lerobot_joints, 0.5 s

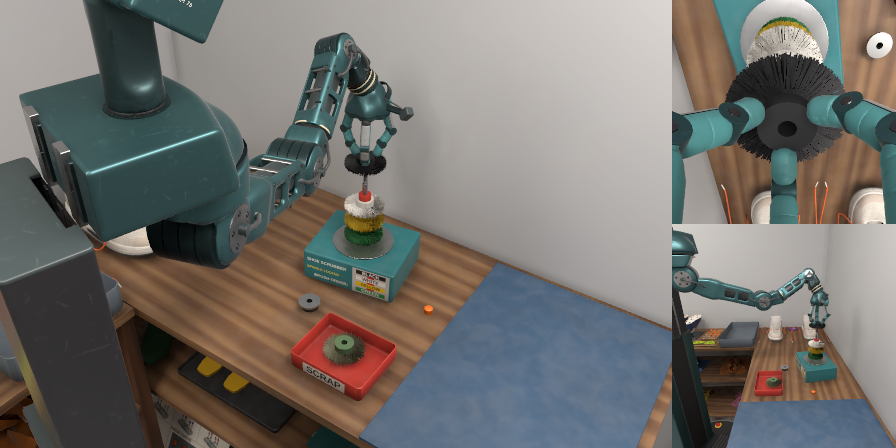R joints -36 64 57 -29 -93 -139, 605 315 1097, 0 0 -100, -97 24 0, 33, tips 0 -23 152, 22 13 152, -22 12 152. Torso joints 704. Base. Camera -193 -639 1839, 48 64 -60, 80 -60 0
{"j1.pos": -35.9, "j2.pos": 64.4, "j3.pos": 56.9, "j4.pos": -29.3, "j5.pos": -92.7, "j6.pos": -139.1, "grip.pos": 22, "thumb_x.pos": 0.0, "thumb_y.pos": -23.4, "thumb_z.pos": 152.2, "index_x.pos": 22.4, "index_y.pos": 12.9, "index_z.pos": 152.0, "middle_x.pos": -21.6, "middle_y.pos": 12.5, "middle_z.pos": 152.2, "t1.pos": 704.1, "forward.pos": 0.0, "left.pos": 0.0, "turn_left.pos": 0.0}

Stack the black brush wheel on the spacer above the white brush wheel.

{"j1.pos": -35.9, "j2.pos": 63.4, "j3.pos": 56.4, "j4.pos": -29.3, "j5.pos": -91.4, "j6.pos": -138.3, "grip.pos": 12, "thumb_x.pos": 0.0, "thumb_y.pos": -14.6, "thumb_z.pos": 149.0, "index_x.pos": 11.2, "index_y.pos": 6.4, "index_z.pos": 147.7, "middle_x.pos": -10.6, "middle_y.pos": 7.5, "middle_z.pos": 147.2, "t1.pos": 704.1, "forward.pos": 0.1, "left.pos": 0.0, "turn_left.pos": 0.0}
